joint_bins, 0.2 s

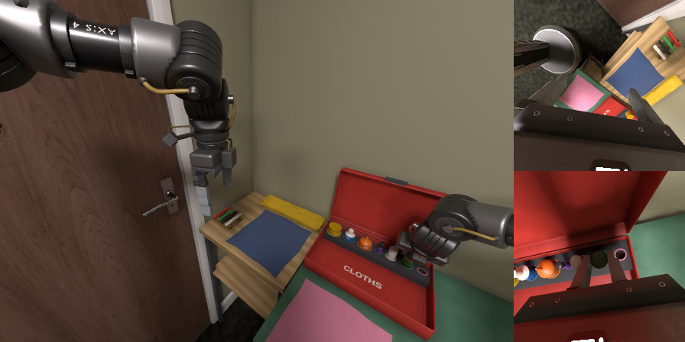R joints 99 38 -115 89 -62 -26 -16, 677 -378 88, 51 -25 -82, -43 -90 0, 29. L joints 145 20 -123 102 -69 47 75, 484 191 363, 0 0 -100, 100 0 0, 110. Torso joints 685. Base. Camera 140 20 612, 87 20 -45, 22 -98 0

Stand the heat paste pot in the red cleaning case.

127 128 128 123 130 130 124 58 128 128 128 128 128 128 128 255 128 128 128 128
